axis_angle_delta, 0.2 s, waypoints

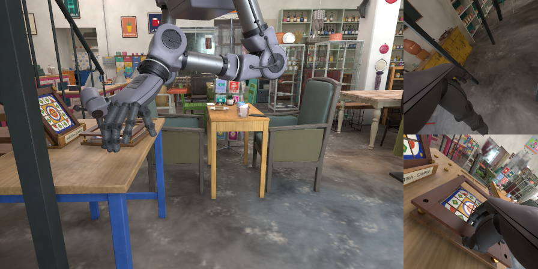R 330 -389 842, -5 -10 -99, -47 -88 11, 28, tips 16 26 124, 22 69 125, 5 69 125, -12 43 56, -28 40 50. L 280 320 1005, 0 0 -100, -86 -50 0, 96, tips 15 12 123, 26 -105 124, 5 -106 125, -16 -106 122, -40 -102 103. Base. Camera 330 879 1162, -34 -90 -27, -93 36 -1

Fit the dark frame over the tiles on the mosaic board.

right position: -0.1 -0.1 -0.4; gripper: 1.3; thumb: 0.5 3.5 -1.4; index: -0.2 -2.1 -0.7; middle: 0.0 -1.9 -0.8; ring: 0.0 0.0 0.0; little: 0.0 0.0 0.0
left position: 0.0 0.0 0.0; index: 0.0 0.0 0.0; middle: 0.0 0.0 0.0
base: 0.0 0.0 0.0
